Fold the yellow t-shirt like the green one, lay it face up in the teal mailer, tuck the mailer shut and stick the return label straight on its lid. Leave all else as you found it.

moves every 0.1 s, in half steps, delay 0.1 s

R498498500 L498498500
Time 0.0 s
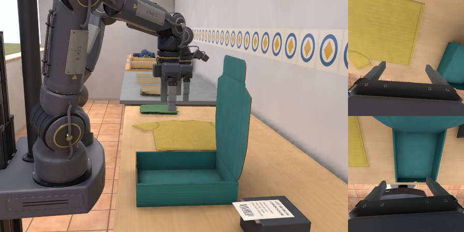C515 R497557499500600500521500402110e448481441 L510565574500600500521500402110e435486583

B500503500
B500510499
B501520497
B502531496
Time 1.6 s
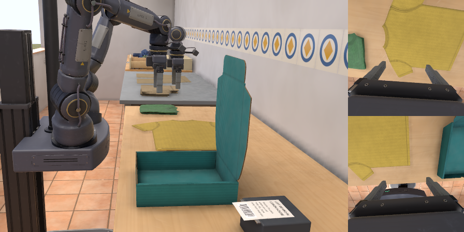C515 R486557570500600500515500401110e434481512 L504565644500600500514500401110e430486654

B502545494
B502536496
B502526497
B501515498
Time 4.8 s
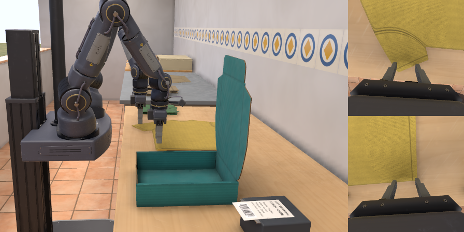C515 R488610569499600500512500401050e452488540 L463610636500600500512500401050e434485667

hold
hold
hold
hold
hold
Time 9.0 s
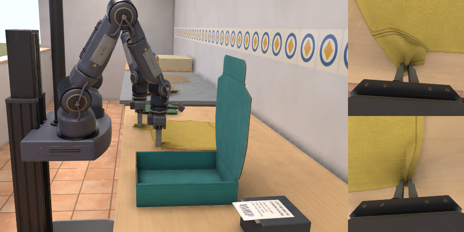C515 R488614572500600500512500401011e456490544 L463614636501600500512500401011e438487664

R499500506
hold
hold
R498502501500500500495 L498504501500500500495
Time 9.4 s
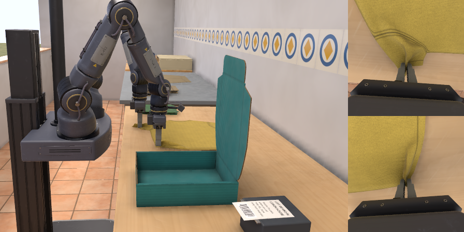C515 R488614573500600500512500401006e456490545 L463614636501600500512500401006e438487664

hold
hold
R500502502
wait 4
R498494500501500504500 L500488502501500504500
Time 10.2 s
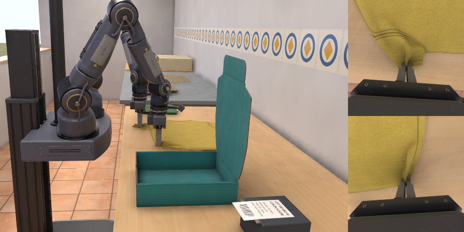C515 R488614574500600500512500401003e457490545 L463614636501600500512500401004e438487664

R500486500500500506500 L502474500500500506500
R502480500499500506500 L506466501499500506500
R502478500499498506500 L508466502499500506500
R504480501500498508500 L510466502
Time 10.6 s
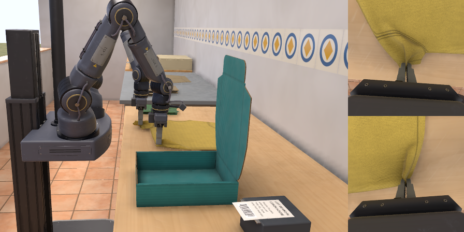C515 R488612574497600499512500401003e456490544 L464610636497600499512500401004e435486668

R504482499500500508500 L514468501500500506500
R504484499498500508500 L516470502500500506500
R506484500498500508500 L516472502499500506500
R506486500500500506500 L516474502499500504500
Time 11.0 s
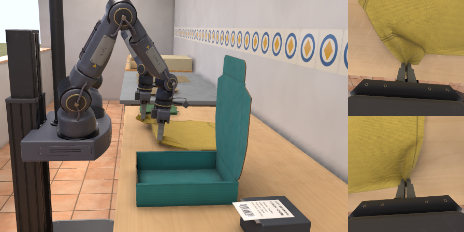C515 R490608574490599499512500401003e456490542 L468602637493600499512500401004e432485671

R506486500500500506500 L518474502499502506500
R508486500498500508500 L522474503500502508500
R510488500497500512500 L526476504500500508500
R512490501499500512500 L530476503500500508500
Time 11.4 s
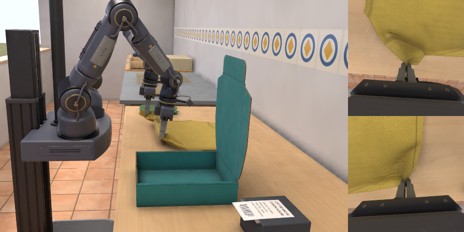C515 R492605574484599498512500401003e458491542 L473597637488599498512500401004e433486672

R515490500500500510500 L534476502500500508500
R516488500500500510500 L538476503500500508500
R516488502499500512500 L540478506498500510500
R516492502497500512500 L542480506498500510500
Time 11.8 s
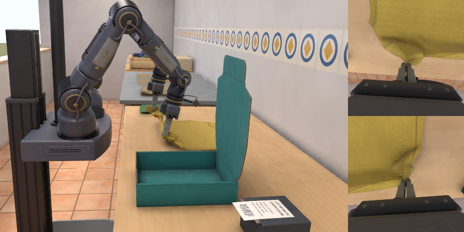C515 R495603574477597498512500401003e461493543 L479593638482598498512500401004e437488672

R518494502498500510500 L544484507500500508500
R518494500500500510500 L544488505500500508500
R516496500500500510500 L540492506500500508500
R516498502498500510500 L538498505500500508500
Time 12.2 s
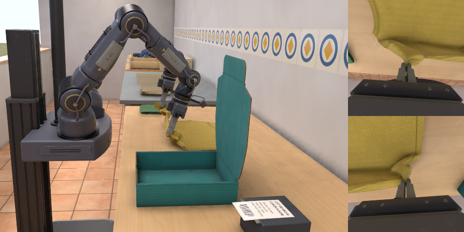C515 R499602574468595496512500401003e467497544 L490589639474597497512500401004e446493670

R516500504498500510500 L536502505498500508500
R516502502499500512500 L536504505498500510500
R514502501499500512500 L536506505500500510500
R514504501500500510500 L536510505500500508500
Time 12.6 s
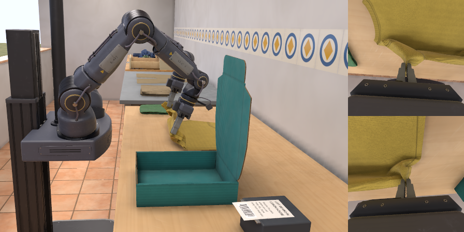C515 R503602575460591495512500401003e472502547 L498589641467594496512500401004e454499669

R514504501498500510500 L534512504500500508500
R514506501498500510500 L534514504500500508500
R516508502499500512500 L536518505498500508500
R514510501499500512500 L534522504498500508500
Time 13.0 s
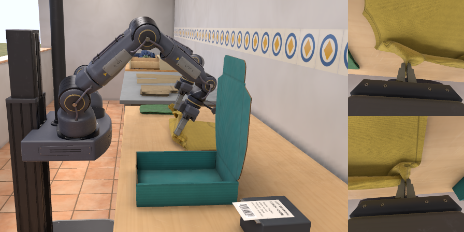C515 R506603575454588494512500401003e476506549 L505592641462592496512500401004e460504667

R512510501498498510500 L532524506500500508500
R506506500 L518514502
R502500500500500502500 L504504501500500502500
hold
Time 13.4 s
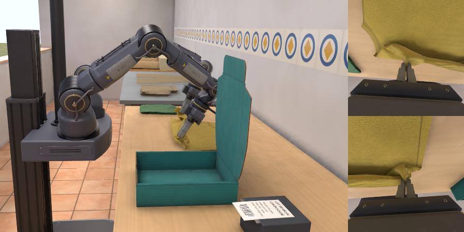C515 R509605575448585493513500401003e480511551 L512596642456590495512500401004e468513665

hold
hold
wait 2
L498496500
hold
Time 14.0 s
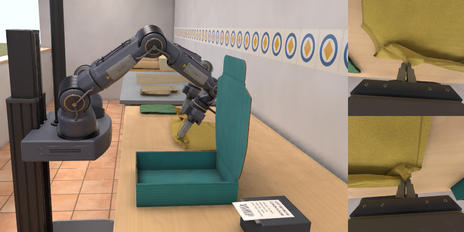C515 R509605575447585493512500401003e481512551 L512596642456590495512500401004e468513665

hold
hold
R496500499499500504500 L498504501501500504500
R497502497500500508500 L498510501500500508500
